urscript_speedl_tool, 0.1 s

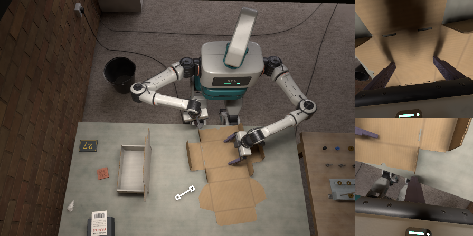R 125 1471 576, 14 99 2, -98 14 -14, 0. L 300 1500 418, -37 93 -5, 13 0 -99, 120. Base. Camera 1518, 1 92 39, 100 -1 0

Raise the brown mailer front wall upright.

speedl(in_tool([0.083, -0.002, 0.006, 0.00, 0.01, 0.04]), a=5) # right
rq_move(255) # right
speedl(in_tool([0.000, 0.000, 0.000, 0.00, 0.00, 0.00]), a=5) # left
rq_move(15) # left
set_base([0.000, 0.000, 0.00])
